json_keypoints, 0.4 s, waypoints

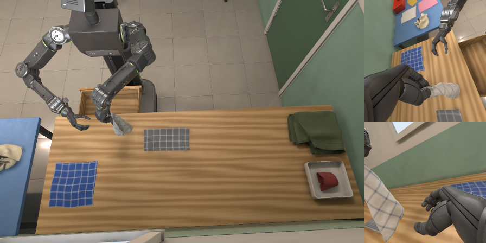R 527 -90 966, -1 88 -47, 100 3 3, 34, tips 12 16 104, 18 63 105, 3 62 105, -11 63 102, -23 65 92. L 565 87 1146, -23 34 -91, -42 81 40, 0, tips 13 -39 102, 18 -46 105, 3 -46 104, -11 -43 103, -23 -44 92. Base. Camera 1063 432 2217, -38 2 -92, 5 100 0
{"right": {"points": [528.2, -196.2, 1022.8, 499.9, -91.0, 965.5, 554.1, -89.5, 967.2], "thumb": [12.2, 15.7, 104.4], "index": [17.7, 62.9, 105.4], "middle": [3.2, 62.3, 105.4], "ring": [-10.7, 63.3, 102.3], "little": [-23.0, 65.0, 91.7]}, "left": {"points": [592.2, 46.3, 1256.0, 560.5, 94.8, 1150.4, 568.9, 78.5, 1142.3], "thumb": [13.1, -39.4, 101.6], "index": [18.0, -46.2, 104.9], "middle": [3.2, -46.4, 104.1], "ring": [-10.7, -42.5, 102.6], "little": [-22.8, -44.1, 91.8]}, "base": [0.0, 0.0, 0.000]}

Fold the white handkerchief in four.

{"right": {"points": [528.1, -196.3, 1023.1, 499.8, -91.2, 965.8, 554.1, -89.7, 967.5], "thumb": [12.3, 15.6, 104.4], "index": [17.7, 62.5, 105.4], "middle": [3.2, 62.2, 105.4], "ring": [-10.7, 63.7, 102.3], "little": [-22.9, 65.2, 91.7]}, "left": {"points": [574.2, 32.9, 1250.7, 559.2, 95.2, 1148.7, 562.9, 77.8, 1139.5], "thumb": [14.2, -45.8, 98.8], "index": [17.3, -40.0, 102.5], "middle": [3.5, -45.4, 103.8], "ring": [-10.7, -42.4, 102.6], "little": [-22.7, -44.1, 91.8]}, "base": [0.2, 0.0, 0.000]}
